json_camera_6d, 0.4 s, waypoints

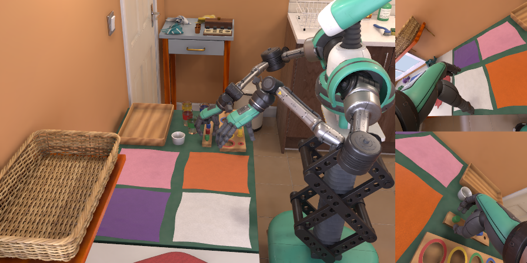R 43 5 1814, -1 86 52, -100 -6 7, 38, tips 15 20 124, 23 73 125, 7 73 125, -10 41 65, -22 39 59. L 128 27 1402, -1 86 51, 98 -9 18, 96, tips 15 12 123, 21 -106 124, 4 -106 125, -13 -107 122, -28 -104 102. Base. Camera 1782, 1 -86 -52
{"right": {"position": [0.043, 0.005, 1.814], "rotation": [-0.094, 0.515, -0.852, -0.995, -0.061, 0.073], "gripper": 0.038, "thumb": [0.015, 0.020, 0.124], "index": [0.023, 0.073, 0.125], "middle": [0.007, 0.073, 0.125], "ring": [-0.010, 0.041, 0.065], "little": [-0.022, 0.039, 0.059]}, "left": {"position": [0.128, 0.027, 1.402], "rotation": [-0.199, -0.506, 0.839, 0.980, -0.095, 0.176], "gripper": 0.096, "thumb": [0.015, 0.012, 0.123], "index": [0.021, -0.106, 0.124], "middle": [0.004, -0.106, 0.125], "ring": [-0.013, -0.107, 0.122], "little": [-0.028, -0.104, 0.102]}, "base": [0.000, 0.000, 0.000]}

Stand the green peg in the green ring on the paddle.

{"right": {"position": [0.043, 0.022, 1.825], "rotation": [-0.094, 0.515, -0.852, -0.995, -0.061, 0.073], "gripper": 0.038, "thumb": [0.015, 0.021, 0.124], "index": [0.023, 0.073, 0.125], "middle": [0.007, 0.074, 0.125], "ring": [-0.010, 0.041, 0.065], "little": [-0.021, 0.039, 0.059]}, "left": {"position": [0.128, 0.027, 1.402], "rotation": [-0.199, -0.506, 0.839, 0.980, -0.095, 0.176], "gripper": 0.096, "thumb": [0.015, 0.012, 0.123], "index": [0.021, -0.106, 0.124], "middle": [0.004, -0.106, 0.125], "ring": [-0.013, -0.107, 0.122], "little": [-0.028, -0.104, 0.102]}, "base": [0.000, 0.000, 0.000]}
